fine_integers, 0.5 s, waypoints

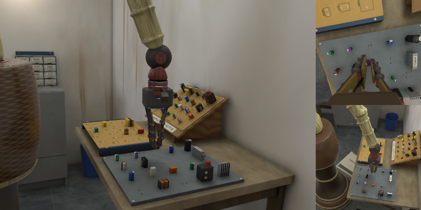R 481 -308 70, 1 -1 -100, 90 -43 1, 10. Camera -153 -984 412, 67 71 -23, 73 -68 4
48129,-30841,7020,26526,16668,46,1026

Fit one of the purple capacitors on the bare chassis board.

47585,-16479,9811,30085,8829,28,0
